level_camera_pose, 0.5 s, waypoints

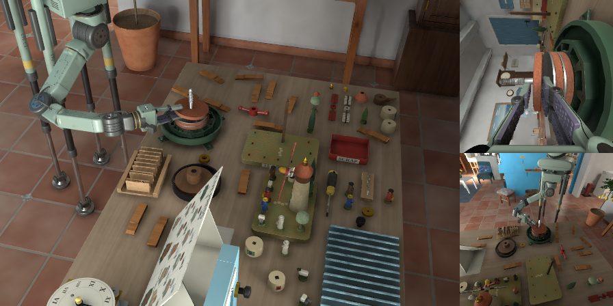R -172 1143 1525, 89 6 45, -6 100 -3, 20. Base. Camera 1251, 1 66 75, 100 -2 0
R457786631589506545494600497020 B500500500

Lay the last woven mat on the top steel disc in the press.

R449784627589506545494600498020
